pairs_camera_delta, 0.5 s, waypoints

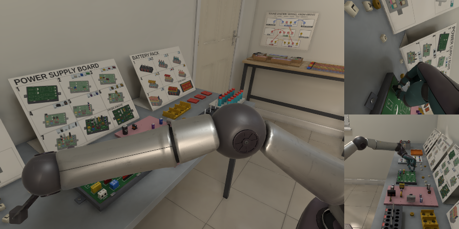R -262 175 601, 29 49 82, -77 -40 51, 0, tips 14 39 124, 17 56 126, 7 45 63, -10 43 56, -22 42 51. Base. Camera 1251, 2 -89 -45

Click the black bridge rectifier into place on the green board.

position x=+24 y=-61 z=+53 rotation rx=-7.7 ry=-2.9 rz=+3.2 grip=+16 thumb thumb_x=+0 thumb_y=-14 thumb_z=+0 index index_x=-1 index_y=+13 index_z=+0 middle middle_x=+0 middle_y=+0 middle_z=+5 ring ring_x=+0 ring_y=-2 ring_z=+4 little little_x=+0 little_y=-1 little_z=+4 | base forward=+0 left=+0 turn_left=+0.0
